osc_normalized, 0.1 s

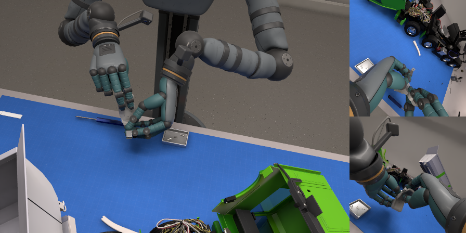R 494 -35 129, 51 36 -78, 77 19 60, 0, tips 16 39 123, 25 53 126, 6 53 125, -10 43 56, -22 42 51. L 527 -19 93, 46 -81 -37, -56 -59 58, 0, tips 15 -48 121, 20 -57 126, 6 -55 127, -14 -52 124, -28 -48 109. Camera 1037 115 747, -65 -5 -76, -18 98 9

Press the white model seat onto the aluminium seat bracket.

[0.000, 0.000, 0.000, 0.000, 0.000, 0.000, 1.00, 0.000, 0.000, 0.000, 0.000, 0.000, 0.000, 0.000, 0.000, 0.000, 0.000, 0.000, 0.000, 0.000, 0.000, 0.000, -0.004, -0.001, 0.006, 0.015, -0.002, 0.000, 1.00, 0.006, -0.004, 0.001, 0.000, 0.000, 0.000, -0.002, -0.010, 0.007, 0.000, 0.000, 0.000, -0.010, -0.004, 0.001]
